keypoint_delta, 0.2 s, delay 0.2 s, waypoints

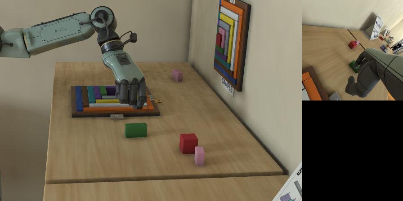R -40 488 1335, 1 100 2, 56 2 -83, 17, tips 22 31 129, 23 81 130, 8 52 89, -13 48 80. Base. Camera 542, 1 33 94, 100 -5 0

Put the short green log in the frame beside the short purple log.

R517502463506501503496500488i499500501m500500500r500500500 B500500500
